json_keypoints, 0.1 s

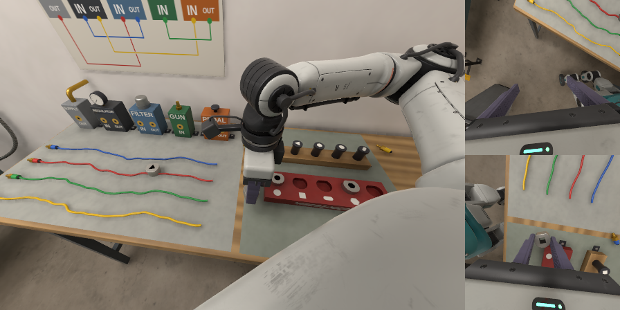R 309 -180 81, 0 0 -100, 83 -56 0, 41. L 365 474 282, 0 0 -100, 0 -100 0, 128. Base. Head -28 46. Camera 141 -38 434, 61 -32 -72, -47 -88 0
{"right": {"points": [308.7, -180.3, 201.3, 283.6, -163.2, 81.2, 334.2, -197.7, 81.3]}, "left": {"points": [365.0, 473.9, 401.6, 365.0, 399.8, 281.6, 364.9, 547.8, 281.5]}, "base": [0.0, 0.0, 0.000], "head": [-0.487, 0.808]}

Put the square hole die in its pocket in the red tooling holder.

{"right": {"points": [307.1, -194.2, 204.8, 289.6, -177.8, 84.8, 324.9, -210.9, 84.8]}, "left": {"points": [364.7, 473.8, 401.7, 364.8, 399.8, 281.7, 364.7, 547.8, 281.7]}, "base": [-0.2, 0.0, 0.000]}
